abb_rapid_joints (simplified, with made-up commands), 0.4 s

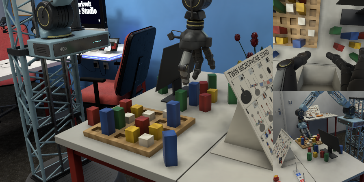R joints -3 44 4 88 -3 54 -88, 774 76 981, -11 -1 -99, -11 99 1, 49, tips 0 -37 176, 30 124 157, 0 35 178, -30 125 157. Torso joints 568. Camera 1394 -863 1302, -66 68 -31, 73 67 -7
MoveAbsJ [-3.2,44.2,4.0,88.4,-3.1,53.6,-88.2], v10, fine, tool0;
g_MoveTo 49.1;
Set_thumb [0.0,-37.0,175.6];
Set_index [30.3,123.9,157.4];
Set_middle [0.0,35.4,178.1];
Set_ring [-30.3,124.6,156.8];
Set_torso [568.0];

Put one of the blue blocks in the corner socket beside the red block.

MoveAbsJ [-9.4,43.3,5.6,92.3,-3.1,54.8,-82.0], v300, fine, tool0;
g_MoveTo 49.3;
Set_thumb [0.0,-36.9,175.7];
Set_index [30.3,123.5,157.8];
Set_middle [0.0,35.0,178.0];
Set_ring [-30.3,124.0,157.4];
